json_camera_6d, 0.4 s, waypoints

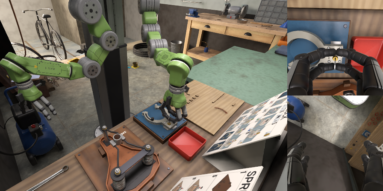R -508 81 774, -1 81 58, 96 17 -22, 126, tips 18 -74 147, 18 74 147, -18 74 147, -18 -74 147. L 127 104 717, -2 83 56, 67 42 -61, 0, tips 19 8 130, 18 -5 130, -18 -7 131, -18 7 130. Base. Camera 1365, 1 -82 -58
{"right": {"position": [-0.508, 0.081, 0.774], "rotation": [0.282, -0.556, 0.782, 0.959, 0.173, -0.223], "gripper": 0.126, "thumb": [0.018, -0.074, 0.147], "index": [0.018, 0.074, 0.147], "middle": [-0.018, 0.074, 0.147], "ring": [-0.018, -0.074, 0.147]}, "left": {"position": [0.127, 0.104, 0.717], "rotation": [0.739, -0.367, 0.565, 0.674, 0.423, -0.606], "gripper": 0.000, "thumb": [0.019, 0.008, 0.130], "index": [0.018, -0.005, 0.130], "middle": [-0.018, -0.007, 0.131], "ring": [-0.018, 0.007, 0.130]}, "base": [0.000, 0.000, 0.000]}

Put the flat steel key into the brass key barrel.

{"right": {"position": [-0.508, 0.081, 0.774], "rotation": [0.282, -0.556, 0.782, 0.959, 0.173, -0.223], "gripper": 0.126, "thumb": [0.018, -0.074, 0.147], "index": [0.018, 0.074, 0.147], "middle": [-0.018, 0.074, 0.147], "ring": [-0.018, -0.074, 0.147]}, "left": {"position": [0.127, 0.106, 0.718], "rotation": [0.738, -0.370, 0.564, 0.674, 0.434, -0.598], "gripper": 0.000, "thumb": [0.018, 0.007, 0.130], "index": [0.018, -0.003, 0.128], "middle": [-0.018, -0.004, 0.128], "ring": [-0.018, 0.003, 0.128]}, "base": [0.000, 0.000, 0.000]}
